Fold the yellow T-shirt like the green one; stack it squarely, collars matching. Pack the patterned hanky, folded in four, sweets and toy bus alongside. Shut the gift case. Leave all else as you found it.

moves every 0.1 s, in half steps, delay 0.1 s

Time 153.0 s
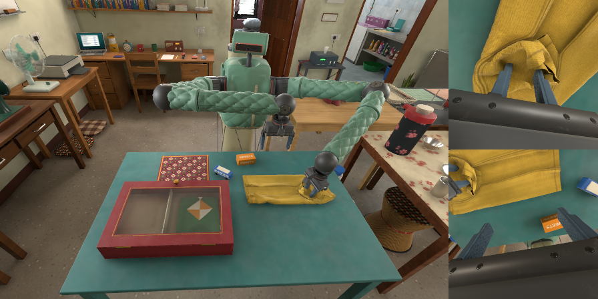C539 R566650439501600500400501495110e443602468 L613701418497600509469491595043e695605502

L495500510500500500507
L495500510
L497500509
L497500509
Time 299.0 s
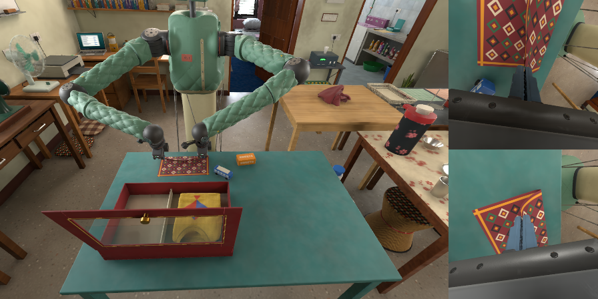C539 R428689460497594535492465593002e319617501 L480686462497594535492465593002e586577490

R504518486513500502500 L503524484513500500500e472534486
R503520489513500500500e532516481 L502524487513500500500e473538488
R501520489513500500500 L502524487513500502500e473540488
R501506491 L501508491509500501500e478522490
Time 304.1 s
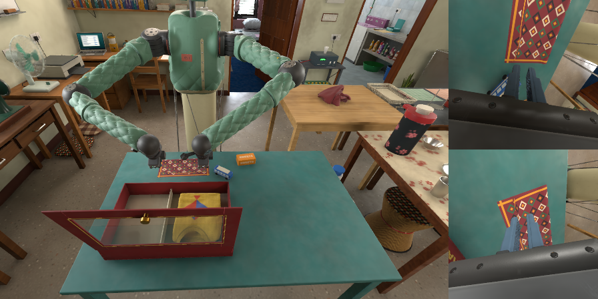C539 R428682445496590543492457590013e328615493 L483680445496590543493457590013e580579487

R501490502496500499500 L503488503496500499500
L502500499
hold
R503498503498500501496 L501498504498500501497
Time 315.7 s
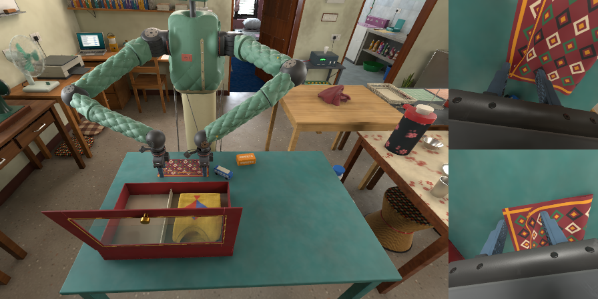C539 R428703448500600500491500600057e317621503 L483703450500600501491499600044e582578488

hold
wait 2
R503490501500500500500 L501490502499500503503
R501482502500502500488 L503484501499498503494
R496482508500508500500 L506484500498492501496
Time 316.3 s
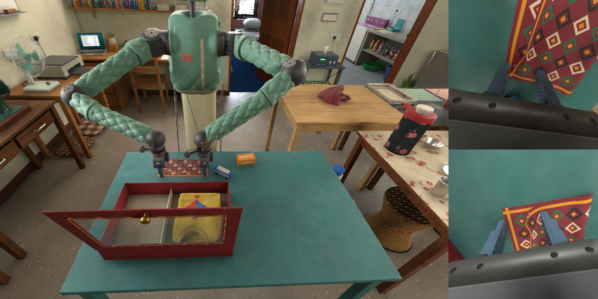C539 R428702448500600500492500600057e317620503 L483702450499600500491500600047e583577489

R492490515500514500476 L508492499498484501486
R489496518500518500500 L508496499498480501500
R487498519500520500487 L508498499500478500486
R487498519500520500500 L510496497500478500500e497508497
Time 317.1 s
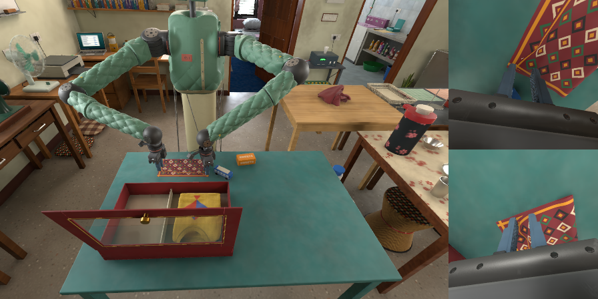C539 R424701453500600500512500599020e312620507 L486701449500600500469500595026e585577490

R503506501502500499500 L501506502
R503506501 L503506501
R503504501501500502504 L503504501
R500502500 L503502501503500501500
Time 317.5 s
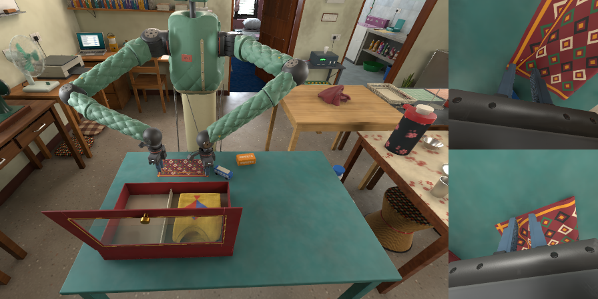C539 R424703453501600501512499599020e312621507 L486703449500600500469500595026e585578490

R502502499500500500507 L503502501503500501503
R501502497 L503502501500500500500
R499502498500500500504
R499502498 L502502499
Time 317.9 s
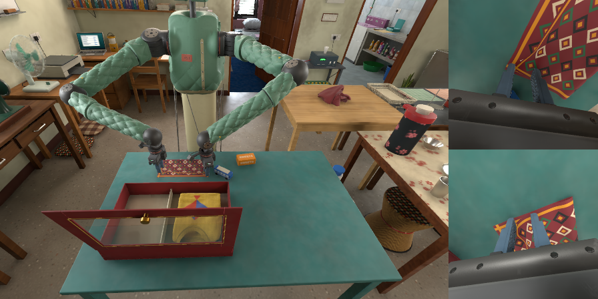C539 R424703452500600501512499599030e313621507 L486703449499600500469499595029e585579490

R499502498500500500503
R501502497
R501502497501500502504
R501502497 L504502499500500500503
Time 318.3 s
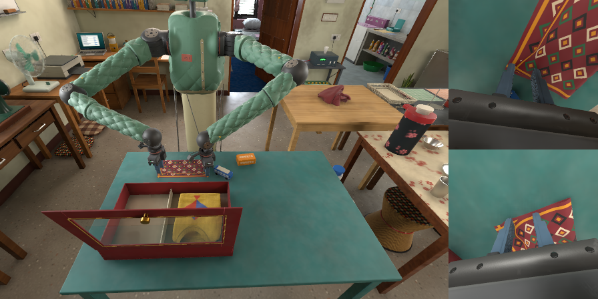C539 R424703452501600501512499599032e313621507 L486703448499600500469499595029e584579489

R499502498500500500504
R499502498
R499502498500500500504
R499502498
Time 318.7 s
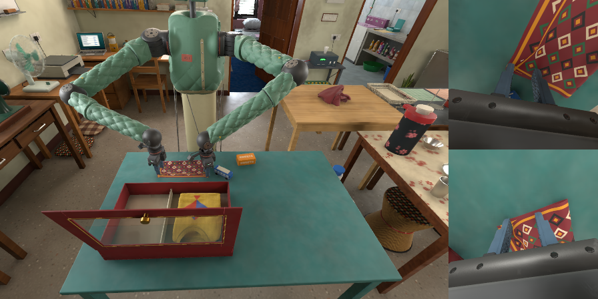C539 R424703451501600501512499599043e313621507 L486703448499600500469499595031e585579490

R499502496501500502503 L503502501500500500503
hold
R499502498501500502504
R499502498 L504502501
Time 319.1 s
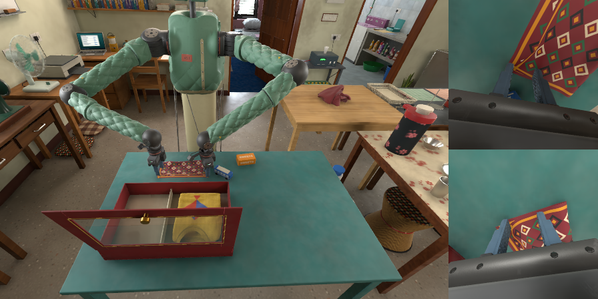C539 R424703450500600501512499599046e313621506 L486703448499600501469499595034e585579490

R499502496500502500504
hold
R499502498500500500504 L503502501500500500503
R499502498
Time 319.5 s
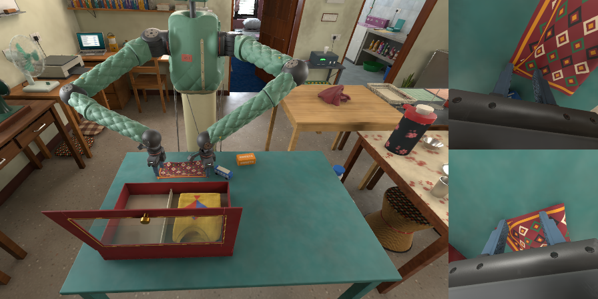C539 R423703449501600500513500599053e314621506 L486703448499600501469499595034e585579490

R499502496501500502503 L502502499500500500504
hold
R499502498
hold
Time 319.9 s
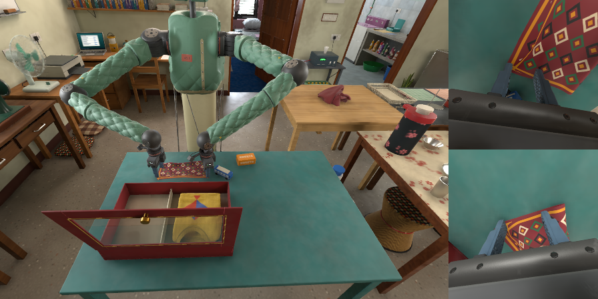C539 R423703448500600500512500599059e314621506 L486703447499600501469499595037e585579490

hold
hold
R499494503 L503496501
R499488503 L503490503
R501482502 L503484503
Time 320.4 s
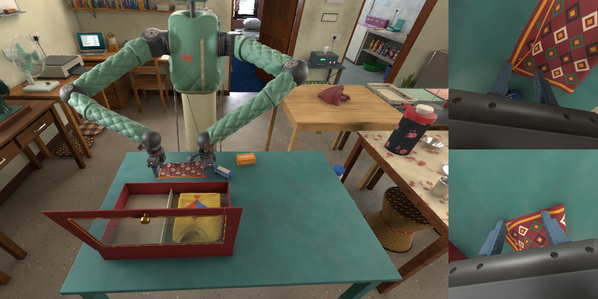C539 R423702448500600500512500599060e314621506 L486702447499600501469499595038e585579490

R503478503500498500492 L503476503498500501504
R501472504500486500494 L507460508498504501500
R499470503500474500487 L511446513499508498505e506472504
R497468499500468500500e505482490 L512438517499512498500e509466510
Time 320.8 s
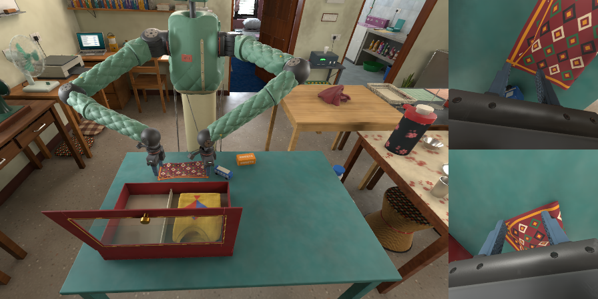C539 R423698448500600501506499600052e313619506 L487696448499600500471500596046e587574491

R498470501500466500486e505478490 L512438517500510500504e514470510
R500466500500466500500 L513436515500510500500
R501474502500464500500 L518444515499510498503
R499482498500464500500 L527458518500508500500
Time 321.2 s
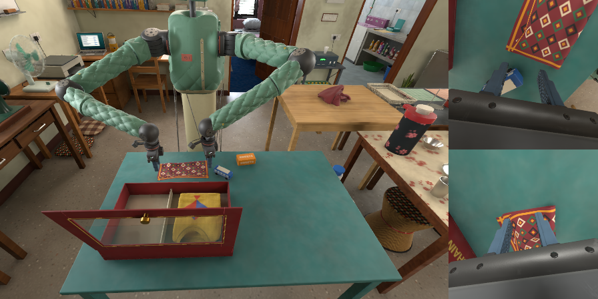C539 R422693448500600501484499599040e312614505 L489685451500600500477500597050e591567494

R499494498500464500496 L540474519500506500503
R500500500500464500500 L549484520
R500500500500464500500 L549484520500504500503e533494523
R500500500498462501500 L549484520500504500500e533492525
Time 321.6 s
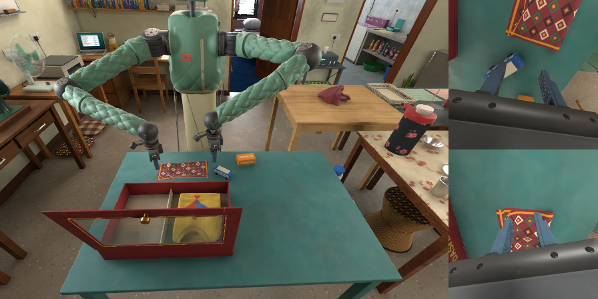C539 R422691447500600501459499591036e312613505 L496679454500600499482501598056e599564499

R500502500498462501496 L549482520500504500503e534494527
R500504500500462500500 L549484520502504499500e534500527
R499500498500464500500 L548484518500504500503e532498527
R500500500500462500500 L549484520500504500500
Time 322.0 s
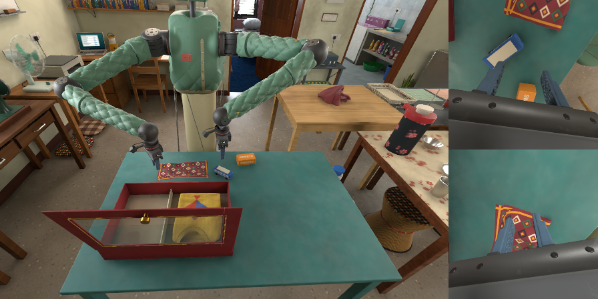C539 R422692447500600500433500574032e312611504 L507676458500600500485500599065e609560508

R500502500500462500496 L549484522500504500503
R499500498500462500500 L547482521500504500500
R500500500500462500500 L547484521500504500503
R498500501500462500500 L549484520500504500500
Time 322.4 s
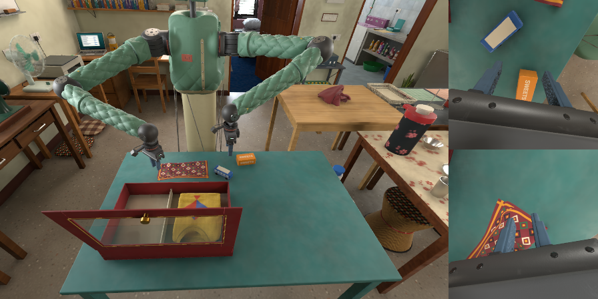C539 R422693446500600501415499553028e312610503 L517673463500600499488501599071e618560517

R497500499500464500496 L547484521500504500503e532510534
R497502499500464500500 L547482521500504500500e533512536
R499502498498462501500 L548482518499504498503
R500502500498462501500 L549484520499504498500
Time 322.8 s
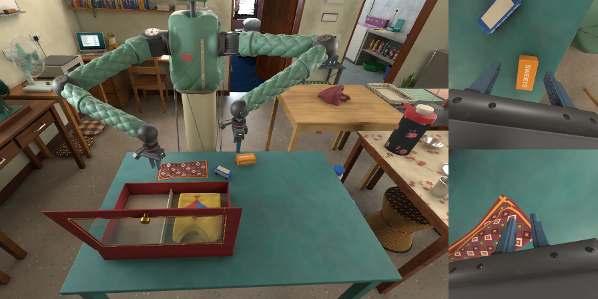C539 R421694446500600501404500529024e312609503 L527670466500600499491501600077e627560527

R498502501500462500495 L547484521502504499503
R497500499500462500500 L544484519502504499500e535520541
R497500499500464500500e511492488 L544484517500504500500e533532544
R500500500500478500500 L528490514e518526524
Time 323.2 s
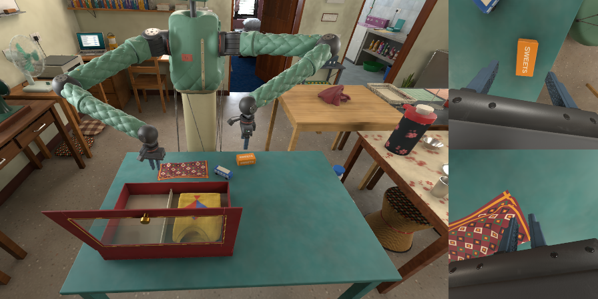C539 R421694445499600500400499505019e313608503 L536667470500600500494500600080e633562535

hold
hold
hold
hold
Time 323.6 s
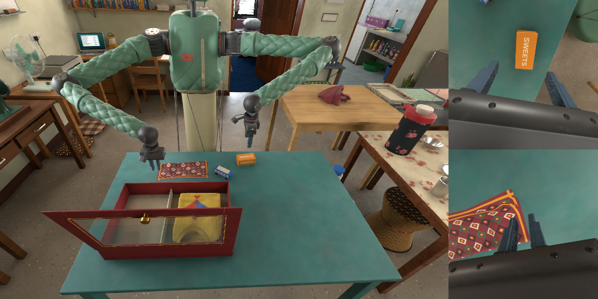C539 R421695445499600500400499495019e313607502 L539666471500600500495500600080e636565539

R499496503
R497494503
L499494503
L497494503
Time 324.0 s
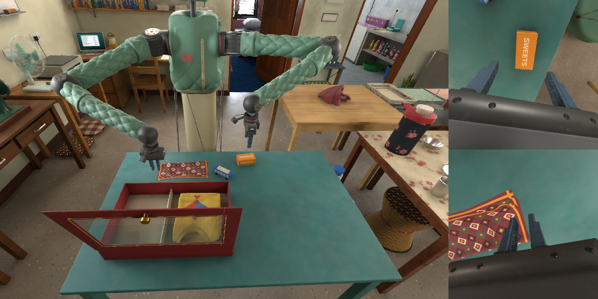C539 R421694445499600500400499495019e313606502 L539666471500600500495500600080e636564539

hold
hold
hold
R501508502
R503520503499500498500
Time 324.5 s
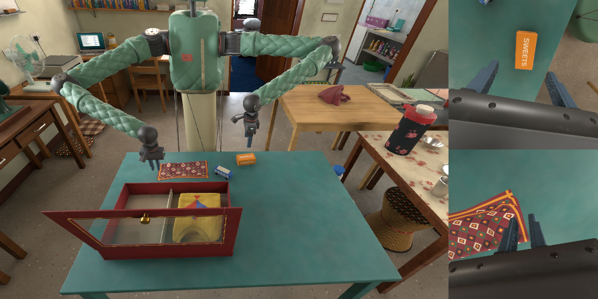C539 R421695445499600500400499495019e313607502 L539666471500600500495500600080e636564539

R505526503
R505522503499500496500
R503516501
R499510503
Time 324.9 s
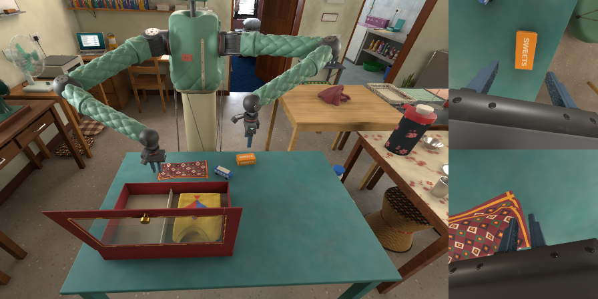C539 R422700445501600500400501495019e314610502 L539666471500600500495500600080e636564539

R499508503
R498506501
R500508500
R501506502
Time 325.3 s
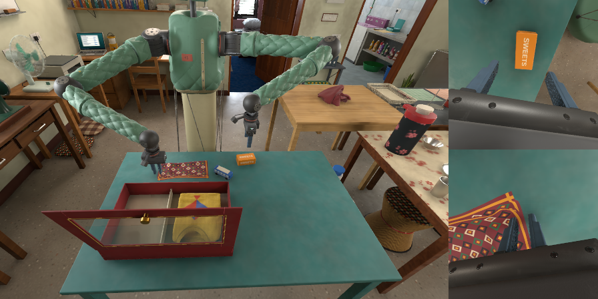C539 R422702445501600500400501495019e314610502 L539666471500600500495500600080e636564539

R499504503
hold
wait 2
R499502503500500500497
R499502503500500500497
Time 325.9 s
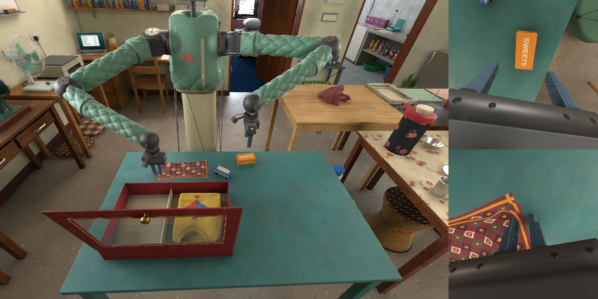C539 R422703445501600500400501495019e314611502 L539666471500600500495500600080e636564539

R499502503500500500496
R499502503
R501502502501500502497
hold
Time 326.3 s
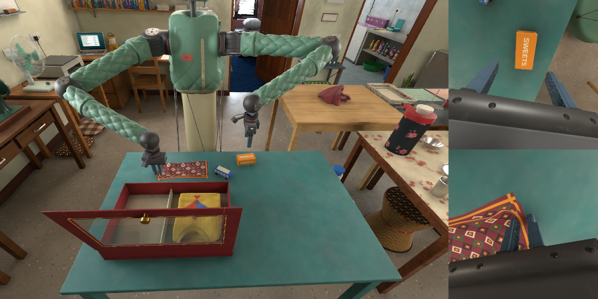C539 R423703445502600500400502495012e314611502 L539666471500600500495500600080e636564539

hold
hold
R501502502500500500497
hold
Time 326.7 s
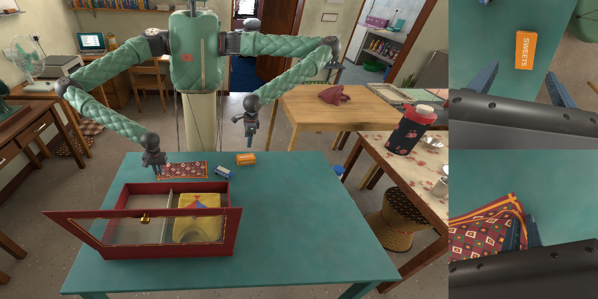C539 R423703445501600500400501495012e315611502 L539666471500600500495500600080e636564539

hold
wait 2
R501502504
hold
hold
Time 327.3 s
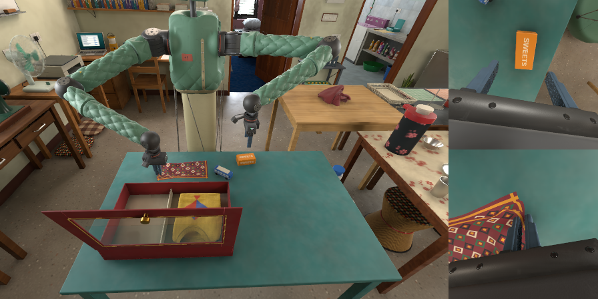C539 R423703445501600500400501495008e315611501 L539666471500600500495500600080e636564539

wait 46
R501502502500500500497
hold
hold
R501502502500500500507
hold
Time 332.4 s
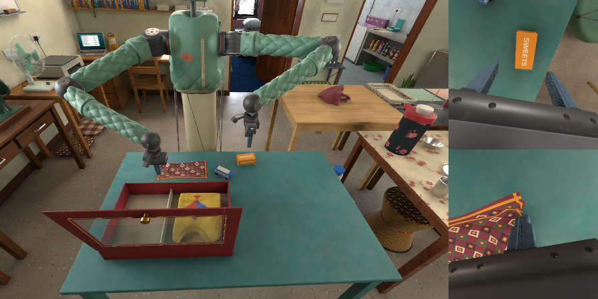C539 R424703445501600500400501495000e315611501 L539666471500600500495500600080e636564539

hold
R499502503
hold
R499502503500500500497
R501502504
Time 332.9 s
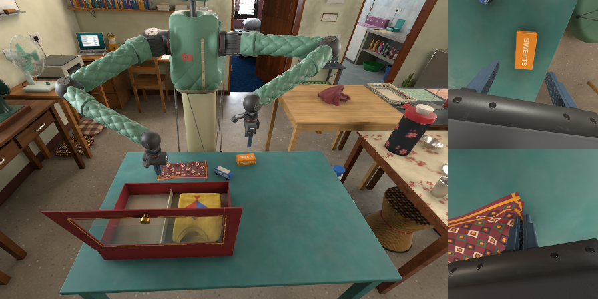C539 R424703445501600500400501495003e315611501 L539666471500600500495500600080e636564539

hold
R501502502499500498506
hold
hold
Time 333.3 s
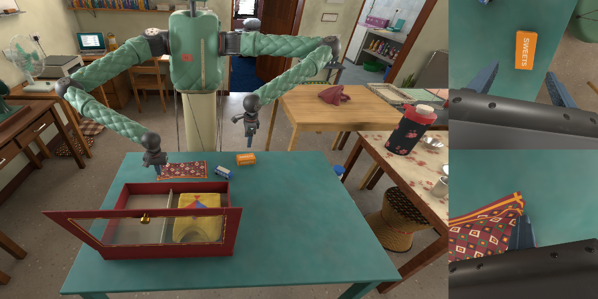C539 R424703445501600500400501496000e315611501 L539666471500600500495500600080e636564539

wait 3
R499502504
R501502504
hold
hold
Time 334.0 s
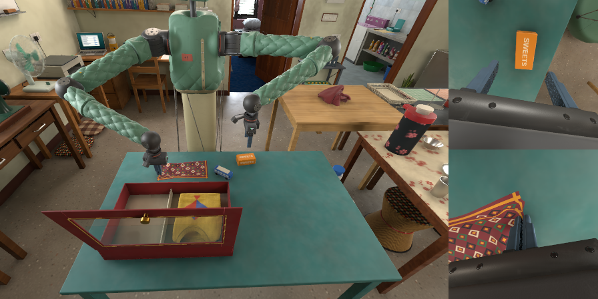C539 R424703445501600500400501496002e315611501 L539666471500600500495500600080e636564539

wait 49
R499494503500498500500
R501488504
R501482504
R503478503499500498495
R503476503
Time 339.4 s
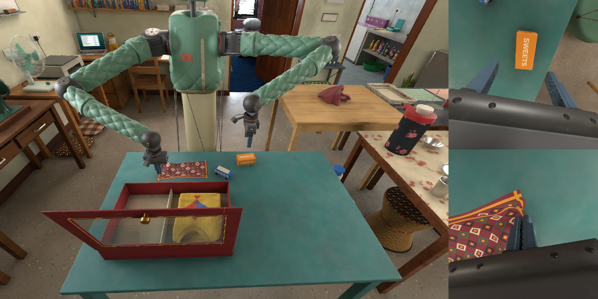C539 R424701446501600500400501495002e315611501 L539666471500600500495500600080e636564539

R505474503501498497500
R508474504501498497500
R509474503
R509474503499500498500
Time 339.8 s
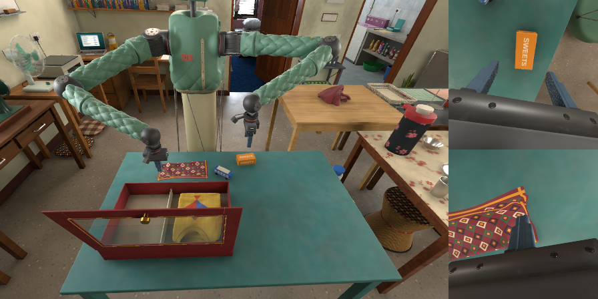C539 R426696446503600500400503494000e315609501 L539666471500600500495500600080e636564539

R507474502499498496500
hold
R501492502
hold
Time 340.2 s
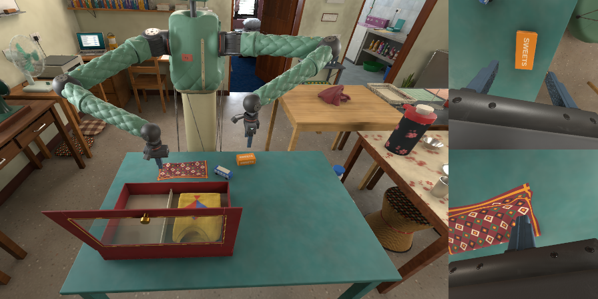C539 R427692446505600500400505493000e314608501 L539666471500600500495500600080e636564539

hold
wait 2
R498500501
hold
hold
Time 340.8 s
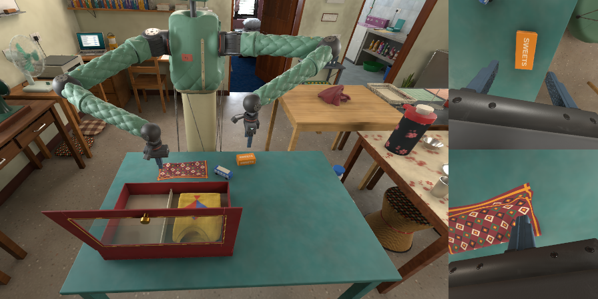C539 R428692446505600500400505493000e314608501 L539666471500600500495500600080e636564539

hold
R497504503501502502511
R494512502501502502521
R492516502501502502500
R492514502501502504532
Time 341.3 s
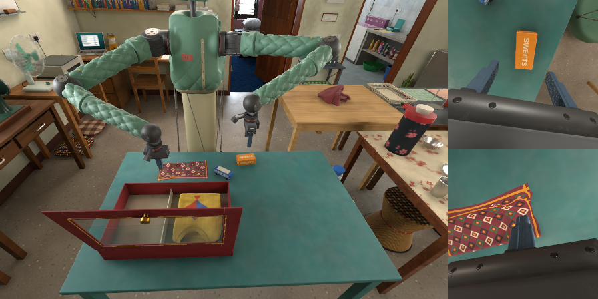C539 R427694446504600500400504494008e315609501 L539666471500600500495500600080e636564539

R493514504499502504500
R492514502
R494514502
R497512503
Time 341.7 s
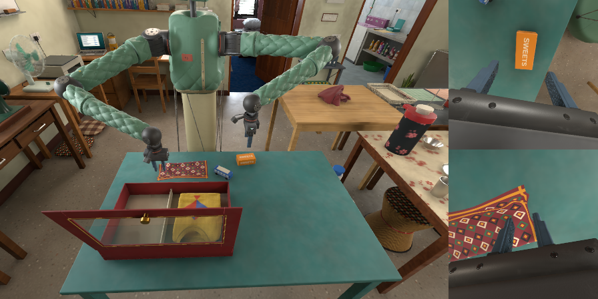C539 R426698446501600500400501495032e315610501 L539666471500600500495500600080e636564539

R499510503
R499510503
R499510503
R499510503
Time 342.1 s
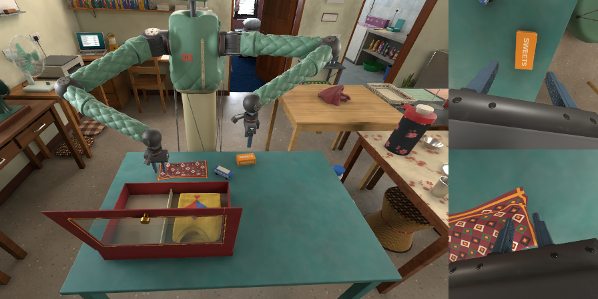C539 R426700446501600500400502495032e316611501 L539666471500600500495500600080e636564539

R498510501
R498510501
hold
R499498503500500500500
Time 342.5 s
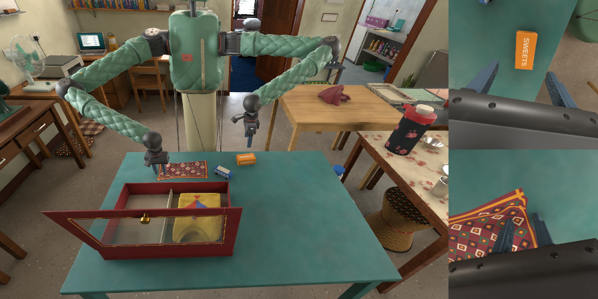C539 R425703446501600500400501495032e316612501 L539666471500600500495500600080e636564539

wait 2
R500500500
R500500500500500500496
R501500502
R501500502500500500493
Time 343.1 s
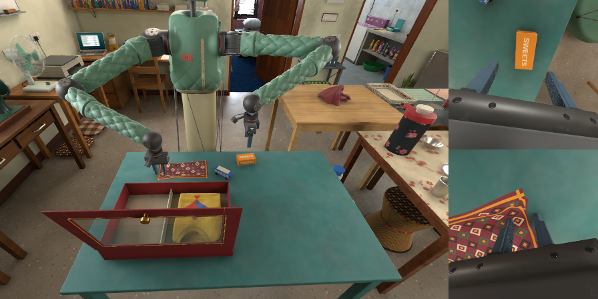C539 R426703446501600500400501495029e316612501 L539666471500600500495500600080e636564539

R501500502
R503500503500500500495
hold
R503502503500500500497
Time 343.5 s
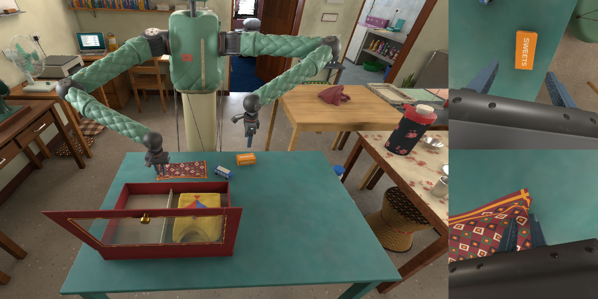C539 R426703446502600500400502495020e316612501 L539666471500600500495500600080e636564539

hold
R503502501501500502497
R503502503
R503502503500500500497
